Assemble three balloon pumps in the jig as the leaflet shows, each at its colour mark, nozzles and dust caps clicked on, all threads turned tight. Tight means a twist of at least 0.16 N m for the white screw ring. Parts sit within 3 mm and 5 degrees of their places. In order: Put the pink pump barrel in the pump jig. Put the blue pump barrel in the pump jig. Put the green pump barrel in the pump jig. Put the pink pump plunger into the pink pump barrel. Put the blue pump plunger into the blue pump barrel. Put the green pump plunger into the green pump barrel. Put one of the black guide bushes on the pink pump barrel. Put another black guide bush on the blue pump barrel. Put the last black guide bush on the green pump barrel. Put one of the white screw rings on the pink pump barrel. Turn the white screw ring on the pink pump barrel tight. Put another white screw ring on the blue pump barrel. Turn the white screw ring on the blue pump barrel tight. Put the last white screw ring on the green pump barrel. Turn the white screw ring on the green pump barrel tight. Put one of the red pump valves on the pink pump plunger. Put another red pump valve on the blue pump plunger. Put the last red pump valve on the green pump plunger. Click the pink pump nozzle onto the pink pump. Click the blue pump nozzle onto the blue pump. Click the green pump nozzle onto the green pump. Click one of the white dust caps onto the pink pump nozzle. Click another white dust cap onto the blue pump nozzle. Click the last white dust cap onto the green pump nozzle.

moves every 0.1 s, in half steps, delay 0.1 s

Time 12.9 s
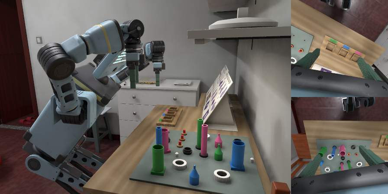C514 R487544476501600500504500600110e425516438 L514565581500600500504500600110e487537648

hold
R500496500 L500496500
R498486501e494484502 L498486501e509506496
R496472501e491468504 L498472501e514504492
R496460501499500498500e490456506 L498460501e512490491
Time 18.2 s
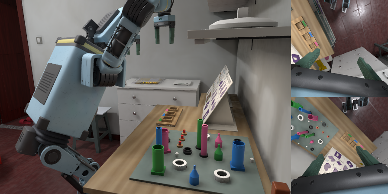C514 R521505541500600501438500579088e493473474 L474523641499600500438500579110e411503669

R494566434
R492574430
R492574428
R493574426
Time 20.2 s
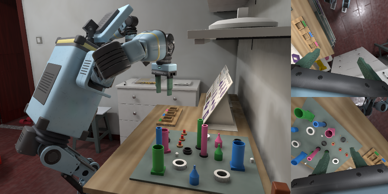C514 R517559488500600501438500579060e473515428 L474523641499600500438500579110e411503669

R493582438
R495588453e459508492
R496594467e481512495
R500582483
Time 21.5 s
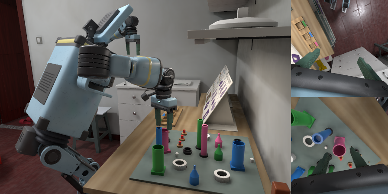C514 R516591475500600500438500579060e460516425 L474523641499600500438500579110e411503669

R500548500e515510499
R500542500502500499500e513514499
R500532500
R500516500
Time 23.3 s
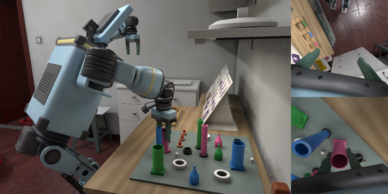C514 R516603475501600501438499579041e464519425 L474523641499600500438500579110e411503669

R511458524500502500500
R526458550500508500500
R538470577500510500500e585532514
R544482592500512500500e606544524
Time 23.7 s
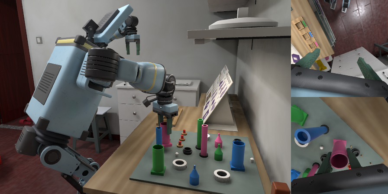C514 R519596480501600501440499580041e468519425 L474523641499600500438500579110e411503669

R544490597500512500500
R538496599500512500500
R534496600500512500500
R529496603500512500500
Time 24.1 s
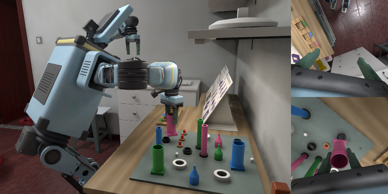C514 R528593501500600501448499585041e492529433 L474523641499600500438499579110e411503669

R525496604500512500500
R521496605502514499500
R519496604502514499500
R517498605500512500500e570540593
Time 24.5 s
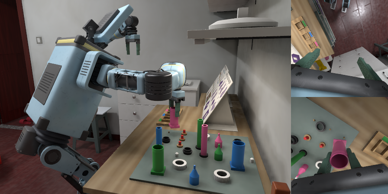C514 R533592524500600501456499590041e512541449 L474523641499600500438499579110e411503669

R515498606500512500500e562534600
R513496606502512499500e553526604
R511496607502512499500
R511496605499512498500
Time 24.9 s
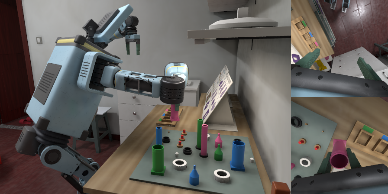C514 R536592547500600501465499594041e526549470 L474523641499600500438500578110e411503669

R511498605499512498500
R511498607502512499500
R511496607502512499500
R511496605502512499500
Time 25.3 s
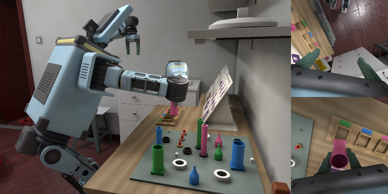C514 R538591570500600501474499597041e532553494 L474523641499600500438499578110e411503669

R509496606502512499500e502492604
R509496606502512499500e495486605
R509496608502512499500
R511498605502512499500
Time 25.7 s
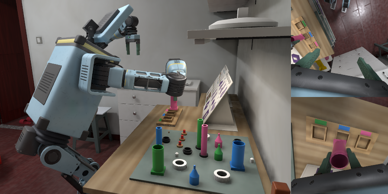C514 R539590593499600501483499599041e532552517 L474523641499600500438499578110e411503669

R511502601501510497500
R507506581501508497500
R506510555502506499500
R504508528
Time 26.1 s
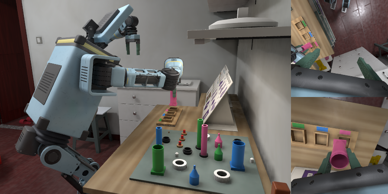C514 R540590614500600501491499600041e526549539 L474523641499600500438500578110e411503669

hold
R502500499499500498500
hold
R500502500
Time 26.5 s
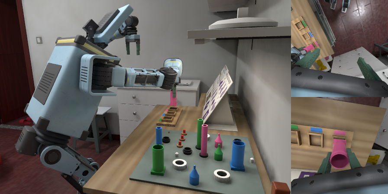C514 R541591618500600502492498600041e524549542 L474523641499600500438500579110e411503669

R501512497
R501522497
R501518497
hold
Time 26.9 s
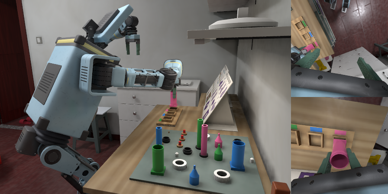C514 R541594617500600501492499600041e524550542 L474523641499600500438500579110e411503669

hold
hold
R500502500
R500506500
R500510500
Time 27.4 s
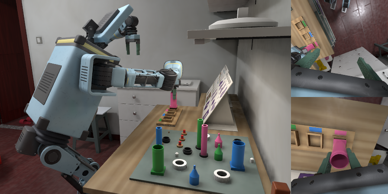C514 R541595617500600501492499600041e524551542 L474523641499600500438500579110e411503669

R500510500
R498510501
R498510501
R500510500
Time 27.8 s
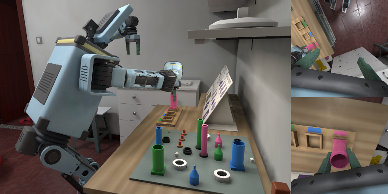C514 R541597617500600501492499600041e524552542 L474523641499600500438500578110e411503669

R500510500
R500512500501500502500
R500512500
R500510500
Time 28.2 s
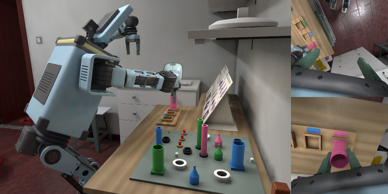C514 R541600617500600501492499600041e524553542 L474523641499600500438500578110e411503669

R500510500
R500508500
hold
hold
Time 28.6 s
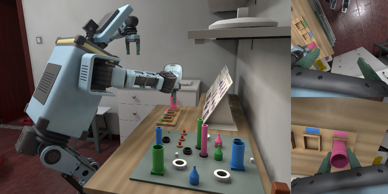C514 R541601617500600501492499600041e523554542 L474523641499600500438500579110e411503669

R500500500
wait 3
R500500500500500500517
hold
hold
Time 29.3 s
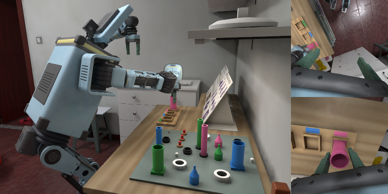C514 R541601617500600501492499600058e523554542 L474523641499600500438500578110e411503669

hold
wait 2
R501474497
R502446493
R505424479
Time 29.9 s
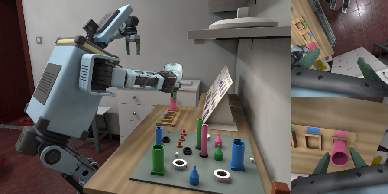C514 R541597617500600502492498600058e524553541 L474523641499600500438500579110e411503669

R509422458
R516436432e528472440
R521462410e533472412
R521484400e528484401
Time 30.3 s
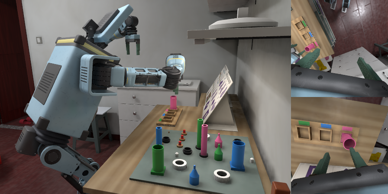C514 R544583606500600502492498600058e528547534 L474523641499600500438500579110e411503669

R523500397e520500400
R523508397
R522510395
R522510395
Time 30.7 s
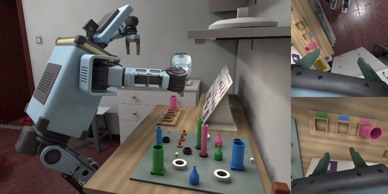C514 R549582584500600502492498600058e533546512 L474523641499600500438500578110e411503669

R523508397
R523508399
R523508397
R523508397e479490412
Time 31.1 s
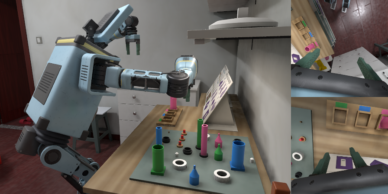C514 R554584561500600502492498600058e532547491 L474523641499600500438500579110e411503669

R523506397e474488416
R521506398e472486421
R521506398
R523504397
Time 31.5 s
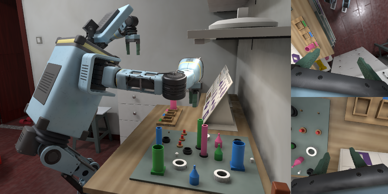C514 R560586539500600502492498600058e527545472 L474524641499600500438500578110e411503669

R523502399
R523504397
R523504397
R523502397
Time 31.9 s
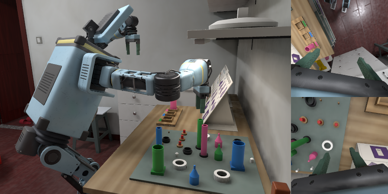C514 R565587517500600502492498600058e519543457 L474523641499600500438500579110e411503669

R523502397
R523502397
R523502397
R523500399
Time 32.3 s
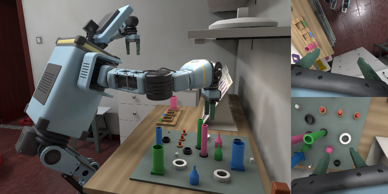C514 R570587494500600502492498600058e510539447 L474523641499600500438500579110e411503669

R523500399
R523500397497500499500
R522498395
R523498397
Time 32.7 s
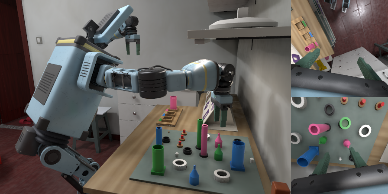C514 R576587472500600501492499600058e505536441 L474523641499600500438500579110e411503669

R523500397
R521502400
R521504404
R517510423
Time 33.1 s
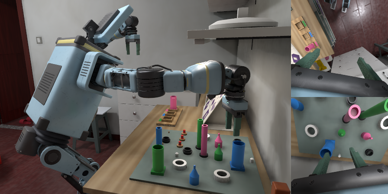C514 R581587450500600501492499600058e504536440 L474523641499600500438500579110e411503669

R511512446
R507508474
hold
hold
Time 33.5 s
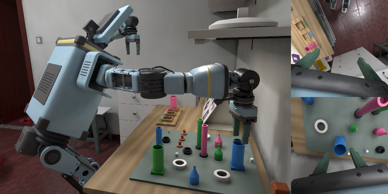C514 R583589440501600501492499600058e506537442 L474523641499600500438500578110e411503669

R500500500
R500504500
R498518501
R495536504
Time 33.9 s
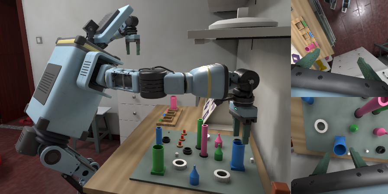C514 R583590440501600501492499600058e506537442 L474523641499600500438500578110e411503669

R496546501
R500548500
R500542500
R500532500
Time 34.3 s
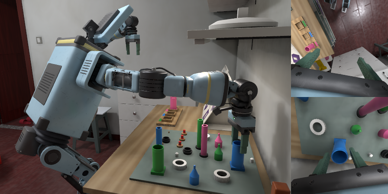C514 R583600440501600501492499600058e505537442 L474523641499600500438500579110e411503669

R500516500
hold
hold
R500500500500500500460
R500500500500500500460
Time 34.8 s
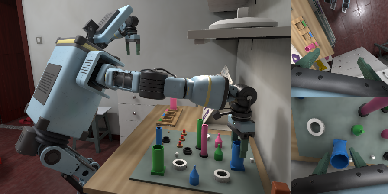C514 R583603440501600501492499600058e506538442 L474523641499600500438500579110e411503669

R500500500500500500460
R500500500500500500460
R500500500500500500490
R500500500500500500490
R500500500500500500490
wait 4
R504478511
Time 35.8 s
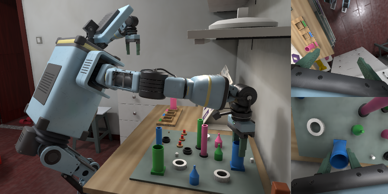C514 R583603440501600501492499600041e506538442 L474523641499600500438500578110e411503669

R510456526
R519452555
R527462582
R531476597
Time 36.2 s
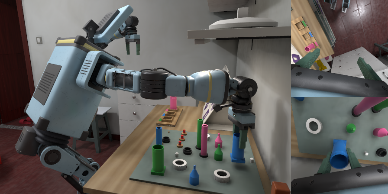C514 R585596446501600501492499600041e507538443 L474523641499600500438500579110e411503669

R528484601500502500500e538510537
R523488605e536506538
R517488605
R507490607
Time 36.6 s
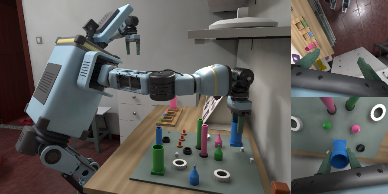C514 R590591468501600501493499600041e514541451 L474523641499600500438500579110e411503669

R496488607
R485488605
R475488602
R466490601501502502500
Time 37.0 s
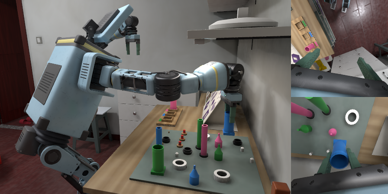C514 R589589491501600500493500600041e519543458 L474523641499600500438500579110e411503669

R459492599
R454492597
R451494596e513502523
R448494593e514500525
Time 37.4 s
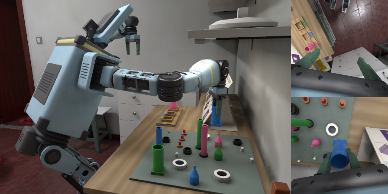C514 R580587513500600500494500600041e522544463 L474523641499600500438500579110e411503669

R448494593
R447498591
R446498594
R446500594
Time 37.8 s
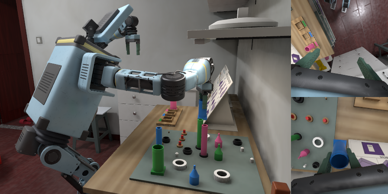C514 R569586533500600500494500600041e526546470 L474523641499600500438500578110e411503669

R448500593500502500500e521506554
R448502593
R448502593
R449504595
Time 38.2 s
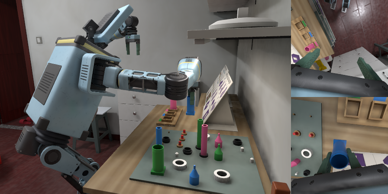C514 R556586553500600500495500600041e530548482 L474523641499600500438500578110e411503669

R449506595
R449506595
R450508594e506504581
R452516593
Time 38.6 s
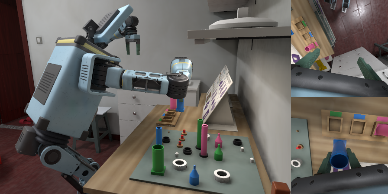C514 R545587573500600500495500600041e533551499 L474523641499600500438500579110e411503669

R455524588
R467532564
R479536536502502499500
R491524514
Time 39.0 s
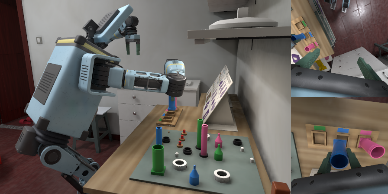C514 R535592591500600500495500600041e532553515 L474523641499600500438500578110e411503669

hold
hold
hold
R500502500
R500504500498500501500
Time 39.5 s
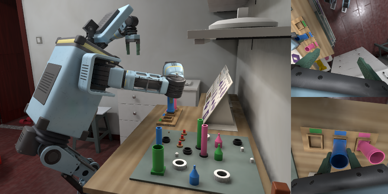C514 R534595593500600501496499600041e531555517 L474523641499600500438500579110e411503669

R500508500
R500510500
R500512500
R500510500
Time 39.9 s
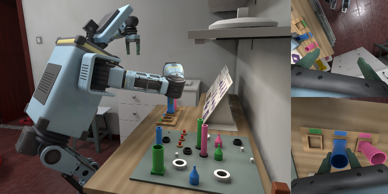C514 R534596593500600500496500600041e531555517 L474523641499600500438500578110e411503669

R500510500
R500510500
R500510500
R500510500
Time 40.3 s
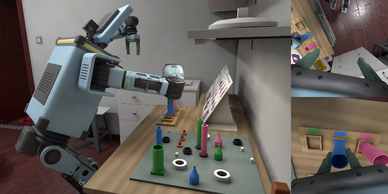C514 R534599593500600500496500600041e531556517 L474523641499600500438500578110e411503669

R500510500
R500510500
R500510500
hold
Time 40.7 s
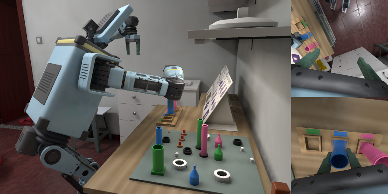C514 R534601593500600500496500600041e531557517 L474523641499600500438500578110e411503669

hold
R500504500500500500517
hold
hold
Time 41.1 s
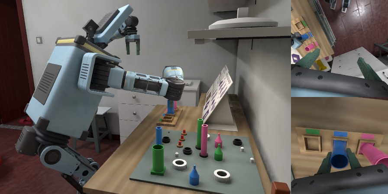C514 R534601593500600500496500600048e531558517 L474523641499600500438500579110e411503669

R500500500
hold
hold
R499470498
R499440492e507468495
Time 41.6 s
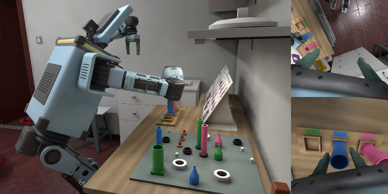C514 R534601593500600500496500600058e531558517 L474523641499600500438500578110e411503669

R500420472500500500503e513446478
R500418451e514438454
R498436423e511440427
R496458405e503458407
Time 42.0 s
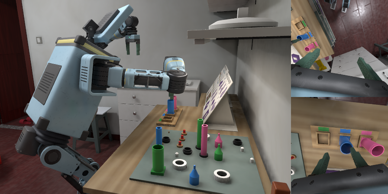C514 R534584585500600500496500600061e533548511 L474524641499600500438500578110e411503669

R494478395e494484395
R494490391e486494396
R494496391e478496393
R494498391e470494394
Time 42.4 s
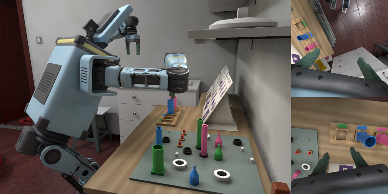C514 R533580563501600501496499600061e532542490 L474523641499600500438500578110e411503669

R494498391e462492395
R494496391
R493498391
R490498390
